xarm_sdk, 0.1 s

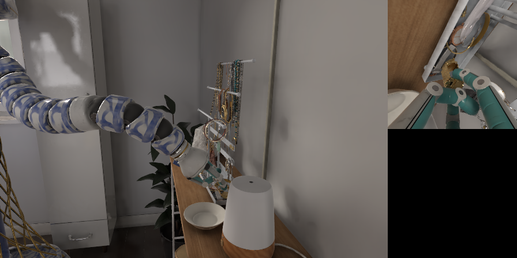R 940 -531 49, 70 2 -71, 71 3 70, 15, tips 0 28 102, 7 5 149, -8 6 149. Camera 764 -1150 370, 15 96 -23, 99 -16 0
arm.set_servo_cartesian([939.9, -531.5, 49.3, 135.4, 0.1, 92.1])
arm.set_gripper_position(89)
arm.move_thumb(0.0, 28.1, 102.3)
arm.move_index(7.2, 4.6, 149.0)
arm.move_middle(-7.7, 5.8, 148.7)

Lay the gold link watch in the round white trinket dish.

arm.set_servo_cartesian([923.5, -531.8, 63.5, 135.3, -0.1, 92.2])
arm.set_gripper_position(0)
arm.move_thumb(0.0, 27.7, 99.8)
arm.move_index(2.9, 3.6, 147.1)
arm.move_middle(-3.6, 5.2, 148.2)
